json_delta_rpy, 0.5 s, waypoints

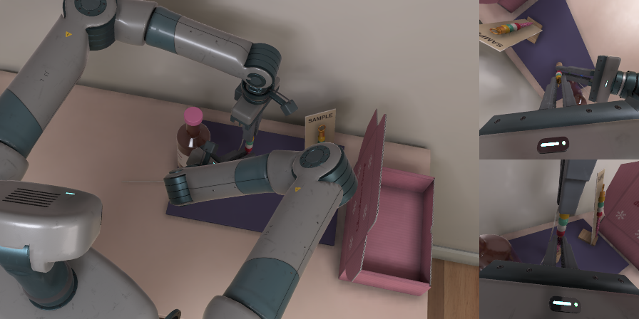R 625 6 125, 84 -15 -53, -17 -99 0, 10. L 628 7 227, 0 0 -100, -100 -3 0, 12. Base. Camera -25 -303 1411, 43 22 -88, 55 -83 7

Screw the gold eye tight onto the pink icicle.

{"right": {"position": {"x": -0.7, "y": -0.6, "z": -0.3}, "rotation": {"roll": 0.3, "pitch": -0.2, "yaw": 0.2}, "grip": 0.00}, "left": {"position": {"x": 1.5, "y": -1.3, "z": -0.2}, "rotation": {"roll": 0.4, "pitch": -0.3, "yaw": -69.7}, "grip": 0.07}, "base": {"forward": -0.1, "left": 0.2, "turn_left": 0.0}}
